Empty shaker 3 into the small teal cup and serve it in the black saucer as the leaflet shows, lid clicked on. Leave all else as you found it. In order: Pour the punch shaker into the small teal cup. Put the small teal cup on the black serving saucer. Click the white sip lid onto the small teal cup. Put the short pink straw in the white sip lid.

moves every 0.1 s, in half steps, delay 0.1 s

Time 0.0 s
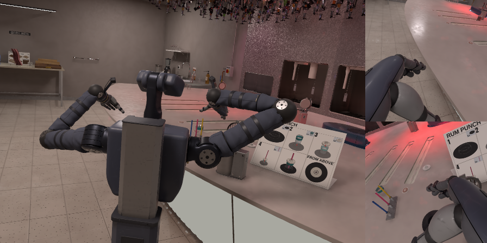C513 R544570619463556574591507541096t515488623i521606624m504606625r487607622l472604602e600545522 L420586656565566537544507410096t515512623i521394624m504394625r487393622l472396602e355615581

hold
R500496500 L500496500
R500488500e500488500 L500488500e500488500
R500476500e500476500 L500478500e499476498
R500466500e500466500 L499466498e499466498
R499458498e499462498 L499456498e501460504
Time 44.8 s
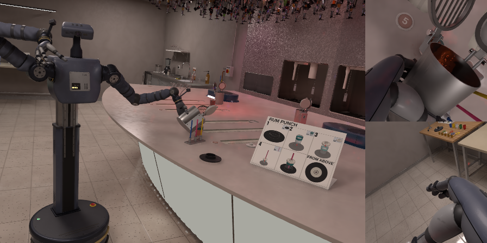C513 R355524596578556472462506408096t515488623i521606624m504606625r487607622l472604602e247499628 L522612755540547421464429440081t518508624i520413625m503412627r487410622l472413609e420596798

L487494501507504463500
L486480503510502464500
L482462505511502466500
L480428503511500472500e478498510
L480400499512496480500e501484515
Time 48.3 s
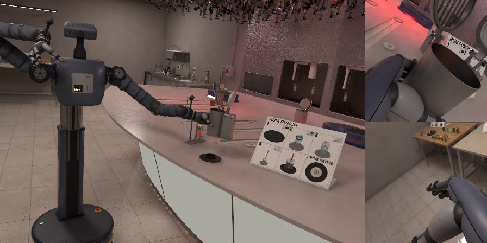C513 R357524576575556465454506412096t515488623i521606624m504606625r487607622l472604602e251498619 L560594647573532440436503424080t518508624i520413625m503412626r487411622l471412610e466595729

B557498467
B551499470
L495492504 B540499477
B527499484
R495496510 L496490512 B513500492
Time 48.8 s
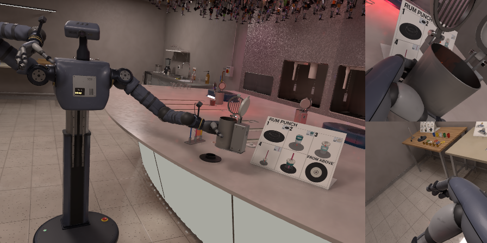C513 R356524551571557457444507417096t515488623i521606624m504606625r487607622l472604602e256499606 L566595600566533433428504431080t518508624i520413625m503412626r487411622l471412610e482595690

hold
L493488515
hold
hold
hold
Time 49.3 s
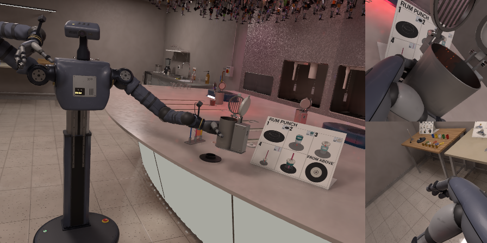C513 R356523552570556456444506417096t515488623i521606624m504606625r487607622l472604602e257498605 L566594600566532432427503431080t518508624i520413625m503412626r487411622l471412610e484595686

hold
hold
hold
hold
L501516504
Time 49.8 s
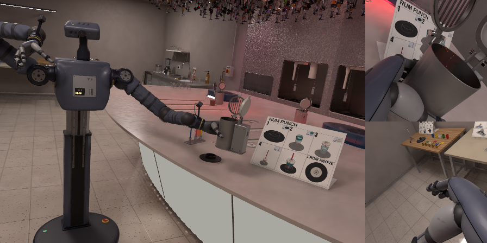C513 R356524551570556457444506417096t515488623i521606624m504606625r487607622l472604602e257498605 L566594599566532432427504431080t518508624i520413625m503412626r487411622l471412610e484595686

L507538508499500498500
L511560513499498496500
L513570518498498494500
L513578518499498496500
L513572517499498496500e466538485
